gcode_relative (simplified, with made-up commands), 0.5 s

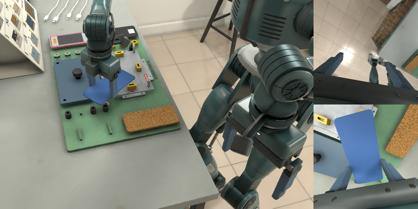R 491 -200 96, 1 1 -100, -30 95 0, 74. L 489 343 319, 0 0 -100, 0 -100 0, 110. Base. Camera 864 553 842, -44 -57 -70, -81 58 3

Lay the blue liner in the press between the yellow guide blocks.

T1 G91 G1 X-86.7 Y-50.6 Z-1.4 A0.3 B-0.2 C30.0 S64.0
